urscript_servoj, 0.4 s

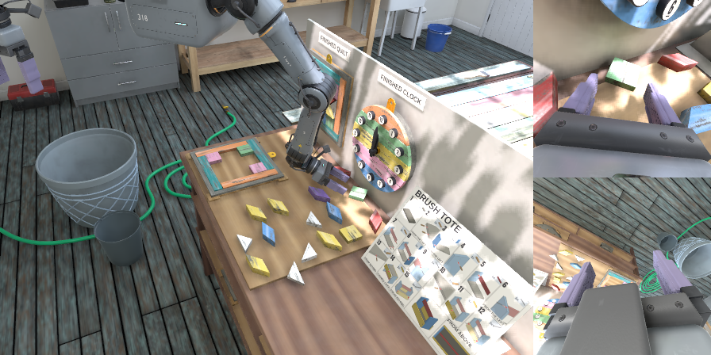R joints 129 11 -119 83 -75 41 158, 529 -77 635, 0 0 -100, 0 -100 0, 94. L joints -10 42 -93 62 -20 -83 39, -134 553 50, -10 90 -42, 99 14 7, 72. Torso joints 755. Base. Camera 1057 757 1034, -71 -31 -63, -41 91 1
servoj([2.2544, 0.1892, -2.0825, 1.4514, -1.3042, 0.7069, 2.7525]) # right
rq_move(0) # right
servoj([-0.1826, 0.7408, -1.6186, 1.0749, -0.3407, -1.4490, 0.6727]) # left
rq_move(59) # left
set_torso([0.755])
set_base([0.000, 0.000, 0.0000])

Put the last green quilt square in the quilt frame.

servoj([-0.1819, 0.7354, -1.6181, 1.0309, -0.3315, -1.4050, 0.6673]) # left
set_base([0.000, 0.000, 0.0001])
